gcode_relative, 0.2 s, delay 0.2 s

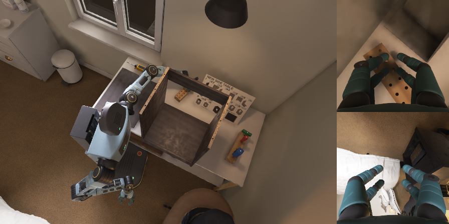R 180 -332 713, 0 -50 -87, 100 0 0, 40, tips 19 -28 131, 19 28 131, -19 28 131, -19 -28 131. L 472 661 814, 37 16 -91, 40 -92 0, 15, tips 19 16 131, 19 -16 131, -19 -15 131, -19 16 131. Base. Camera 351 -346 2448, -1 41 -91, 97 21 8

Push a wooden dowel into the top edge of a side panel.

T1 G91 G1 X0.0 Y0.0 Z0.0 A0.0 B0.0 C0.0 S39.8
T2 G91 G1 X-0.6 Y0.1 Z-3.2 A0.0 B0.0 C0.0 S14.7
